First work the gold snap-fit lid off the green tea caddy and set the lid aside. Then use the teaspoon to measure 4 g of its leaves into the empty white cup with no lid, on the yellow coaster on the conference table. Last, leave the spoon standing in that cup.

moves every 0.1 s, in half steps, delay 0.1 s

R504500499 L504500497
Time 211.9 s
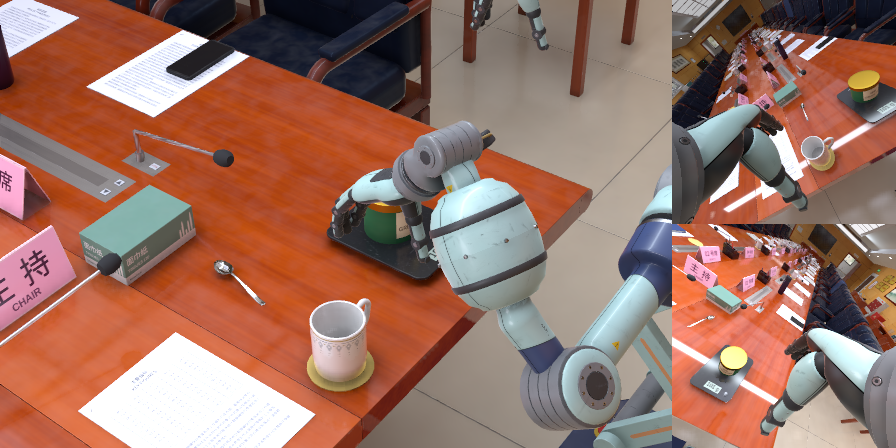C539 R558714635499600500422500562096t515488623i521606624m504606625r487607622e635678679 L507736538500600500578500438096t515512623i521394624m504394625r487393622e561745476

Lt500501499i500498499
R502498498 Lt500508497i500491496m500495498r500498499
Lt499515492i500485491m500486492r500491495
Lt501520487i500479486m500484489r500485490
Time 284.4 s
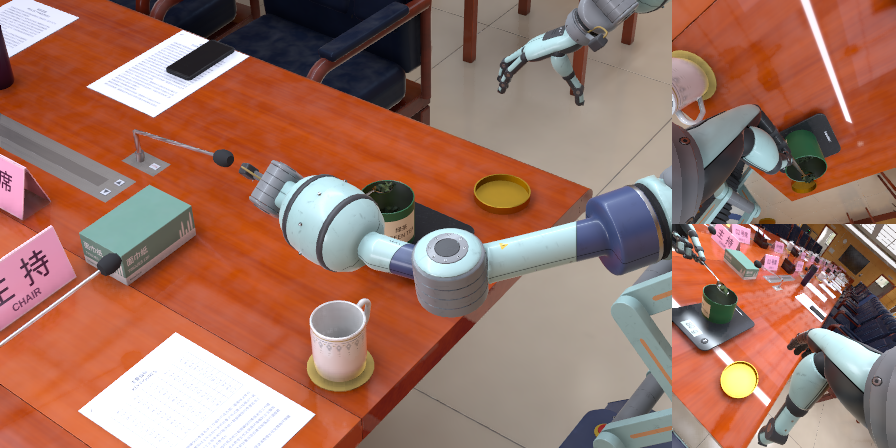C539 R577765668500600499408501540096t515479617i521615619m504616620r487615617e662718714 L491782612558524578504404527000t516459623i518447625m507455563r490457556e530741525

hold
hold
hold
hold
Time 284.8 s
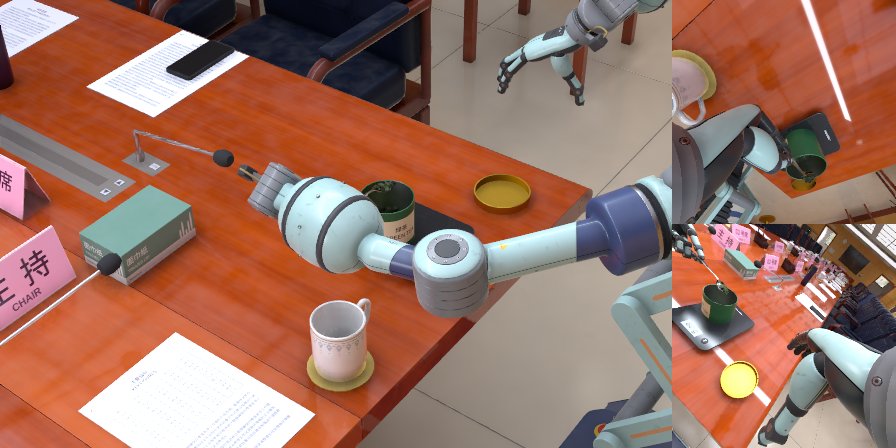C539 R577765668500600499408501540096t515479617i521615619m504616620r487615617e662718714 L491782612558524578504404526000t516459623i518447625m507455563r490457556e530741524

hold
hold
hold
hold
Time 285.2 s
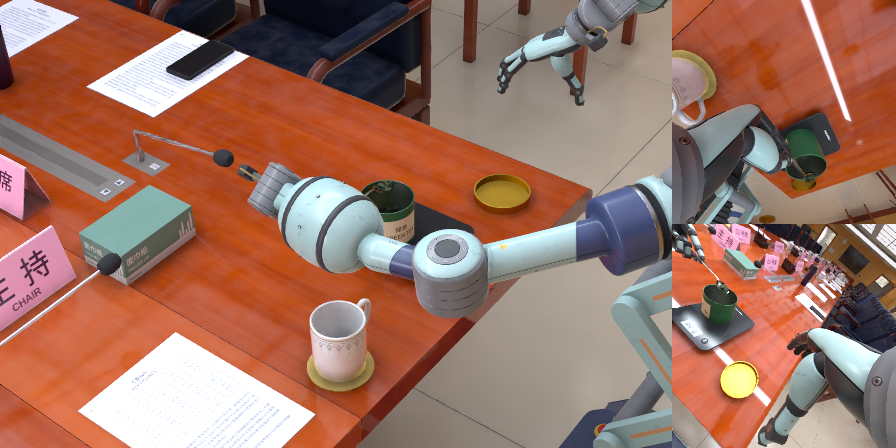C539 R577765668500600499408501540096t515479617i521615619m504616620r487615617e662718714 L491782612558524578504404526000t516459623i518447625m507455563r490457556e530741525

L496504486507502491500
L490510473514502484500
L490508449510496486500
L493502426503492493500
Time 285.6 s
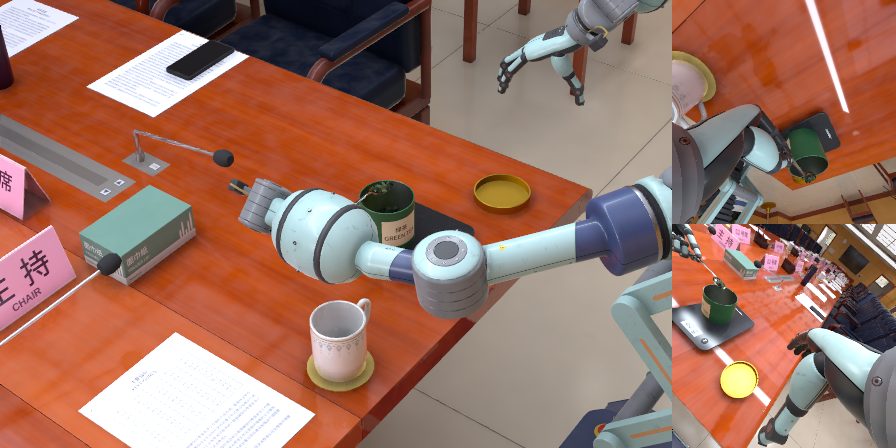C539 R577765668500600499408501540096t515479617i521615619m504616620r487615617e662718714 L490783609560516579498402522000t516459623i518447625m507455563r490457556e530743526

R504498497 L492496412502490500500e507496469
L492496410502490502500e509496468
L492496410500490500500e510496472
L492500412498490500500
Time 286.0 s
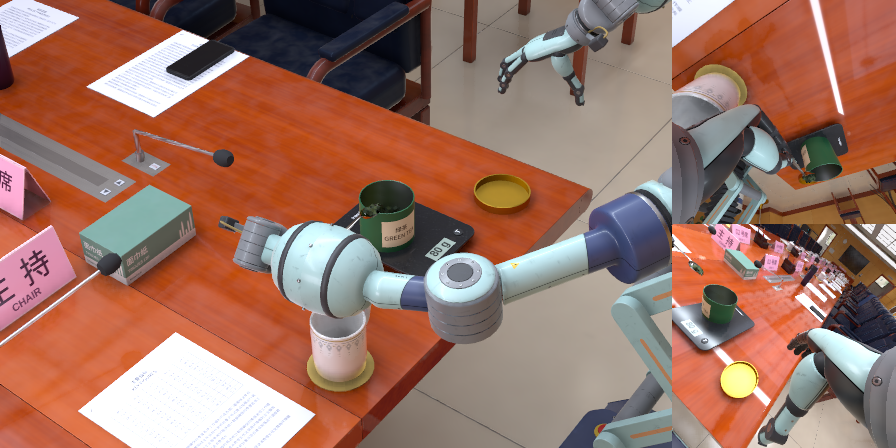C539 R577765668500600499408501540096t515479617i521615619m504616620r487615617e662718714 L486783589553513583494402520000t516459623i518447625m507455563r490457556e533742514

L492498412500490500500
L494496412500490500500
L492496412500488500500
L492498412500488500500
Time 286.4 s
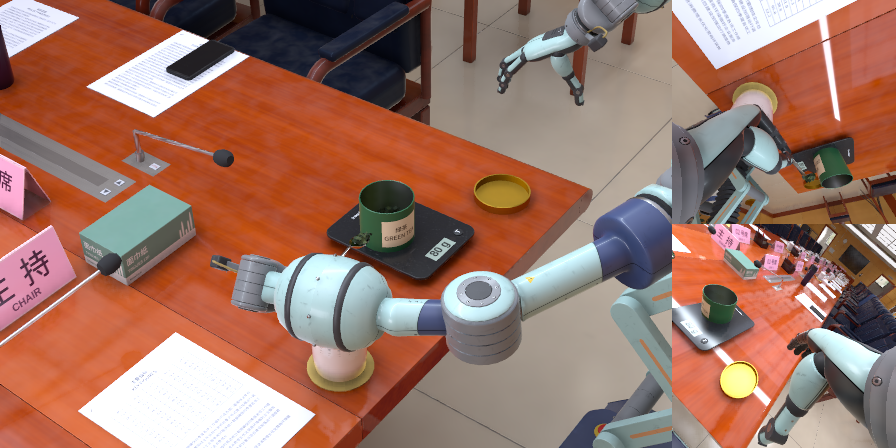C539 R577765668500600499408501540096t515479617i521615619m504616620r487615617e662718714 L484783573547514587492402520000t516459623i518447625m507455563r490457556e538740502

L493498414500490500500
L495498414500490500500
L495498414498490500500
L495498414498490502500
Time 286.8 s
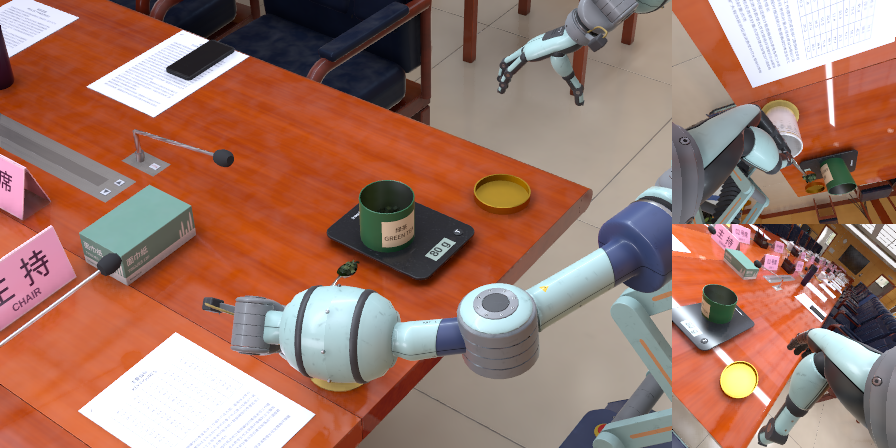C539 R577765668500600499408501540096t515479617i521615619m504616620r487615617e662718714 L481782551539514591490402519000t516459623i518447625m507455563r490457556e542739495

L495498416500490502500
L496496422496490503500
L496486448487496506500
L496474476476502514500
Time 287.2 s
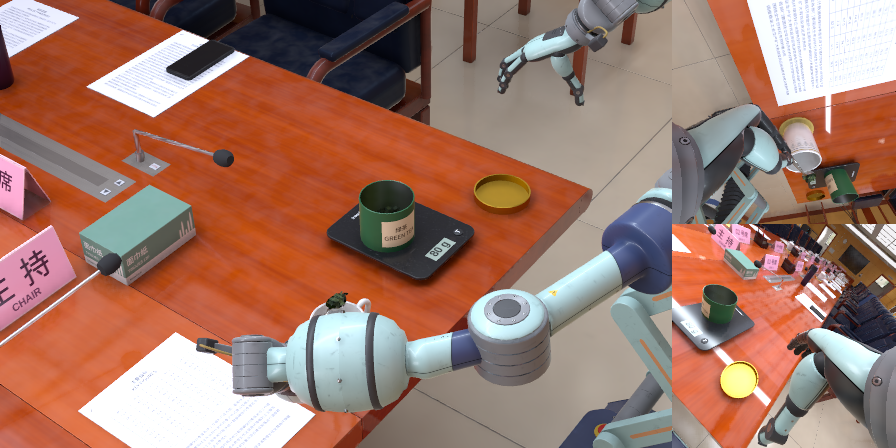C539 R577765668500600499408501540096t515479617i521615619m504616620r487615617e662718714 L478782534532518593491403522000t516459623i518447625m507455563r490456556e545738491

L498468498471506519500
L500466510469508519500
L500468516466510517500
L503468520466510517500
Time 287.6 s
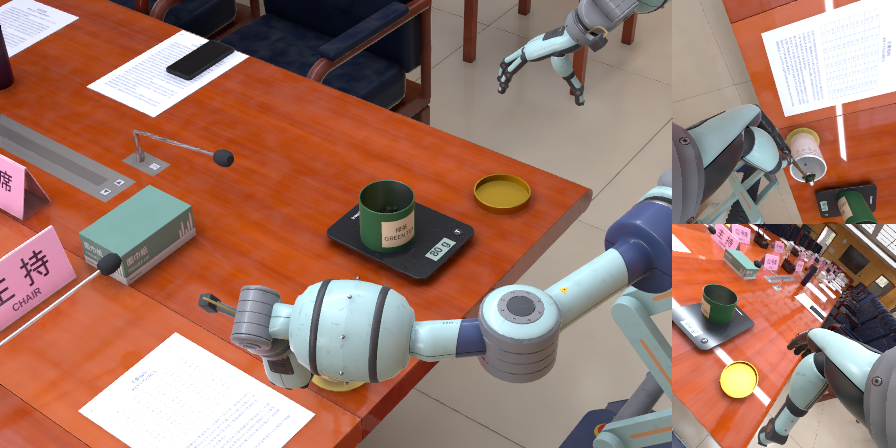C539 R577765668500600499408501540096t515479617i521615619m504616620r487615617e662718714 L477776533532542585505410543000t516459623i518447625m507455563r490456556e547734488

L506470523467508519500
L508472525467508519500
L510474527469510519500e479492523
L511476529469510519500e478492528
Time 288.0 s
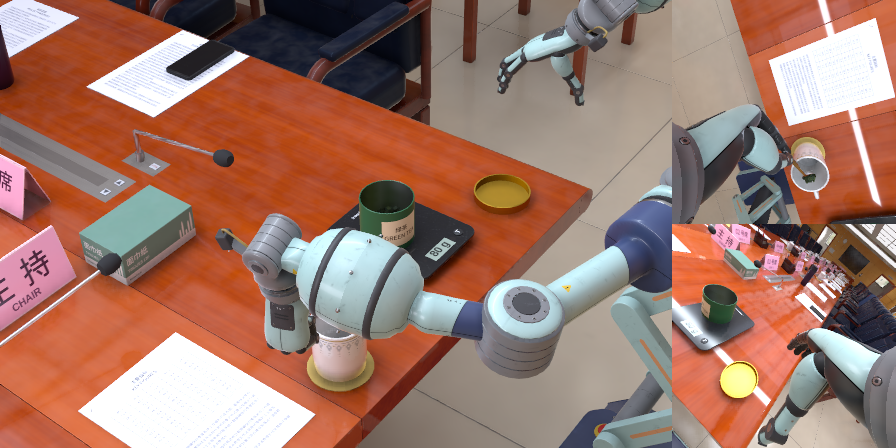C539 R577765668500600499408501540096t515479617i521615619m504616620r487615617e662718714 L477772537530564570519424562000t516459623i518447625m507455563r490456556e547731488

L513478528469510521500e480496529
L516480528471510523500e482500527
L518478527473510524500e482500525
L520480527473510524500e482498525
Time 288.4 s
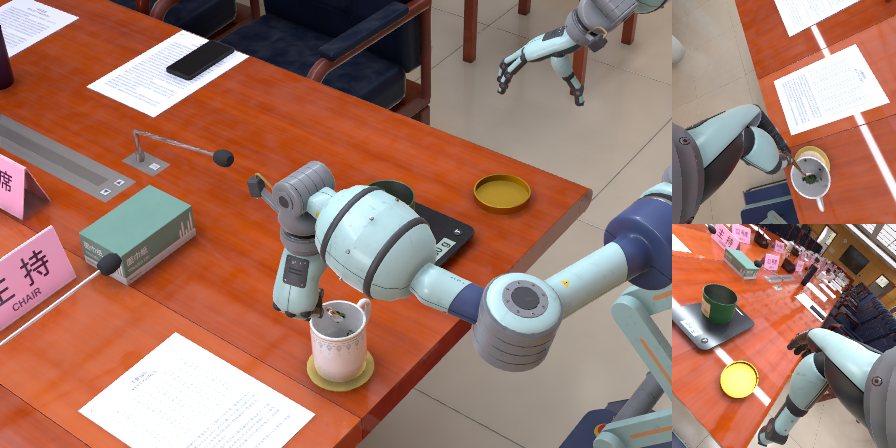C539 R577765668501600499408501540096t515479617i521615619m504616620r487615617e662718714 L480767544521585548538447576000t516459623i518447625m507455563r490456556e547730489

L523484529471510525500
L525488529471510525500
L525490530473510524500
L527492530473510524500
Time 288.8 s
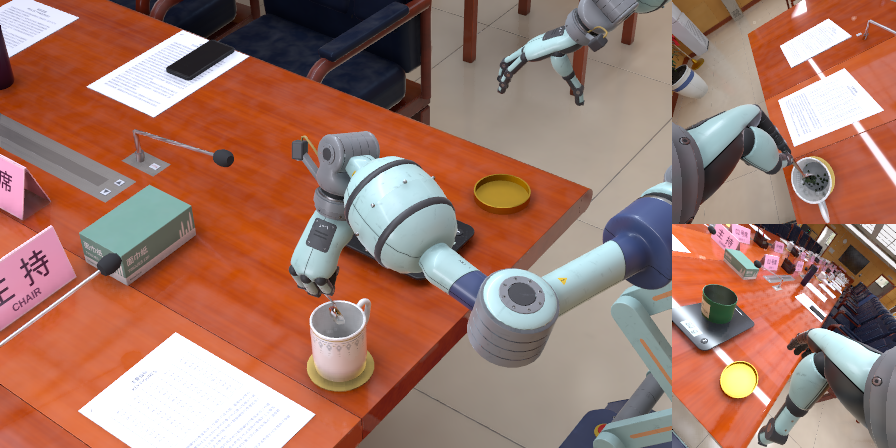C539 R577765668500600499408501540096t515479617i521615619m504616620r487615617e662718714 L484764549506596528552474582000t516459623i518447625m507455563r490456556e546729490

L527496528473510524500
L524500525477510522500
L516500514488506512500
hold
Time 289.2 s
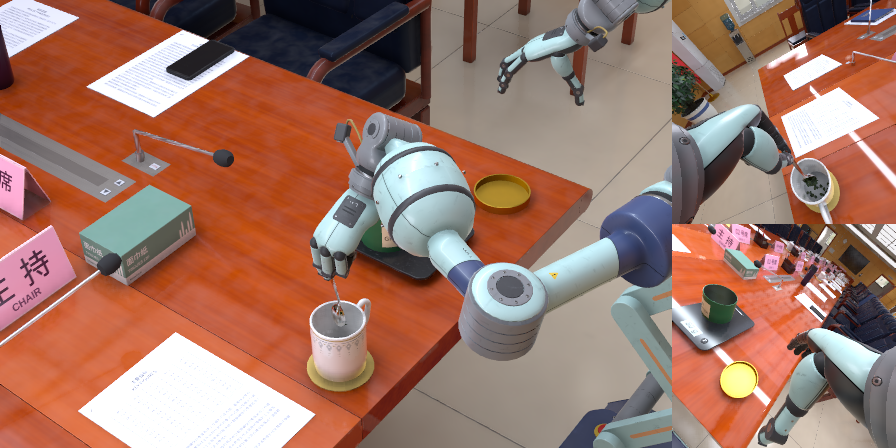C539 R577765668500600499408501540096t515479617i521615619m504616620r487615617e662718714 L488764555490599510560498580000t516459623i518447625m507455563r490456556e543730493

Lt505482492i502518491
hold
L502498500
Li500519491
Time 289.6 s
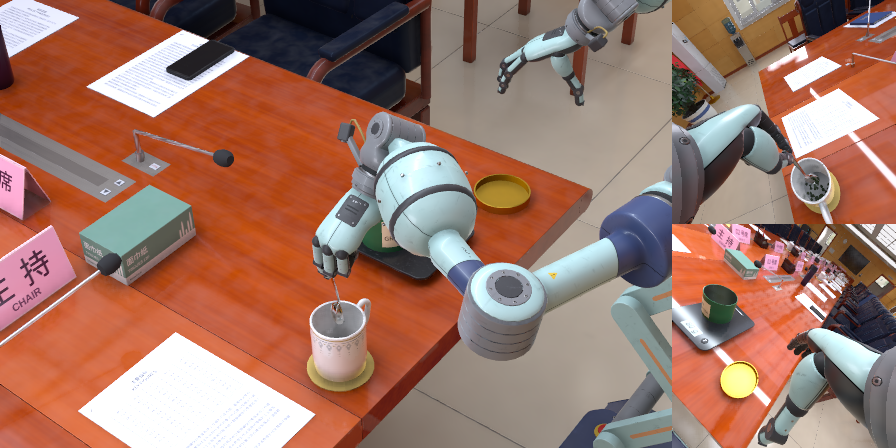C539 R577765668500600499408501540096t515479617i521615619m504616620r487615617e662718714 L488764555490599510560498580000t517459623i520447625m507455563r490456556e543730494

L502498500498500500500
hold
hold
L504498497
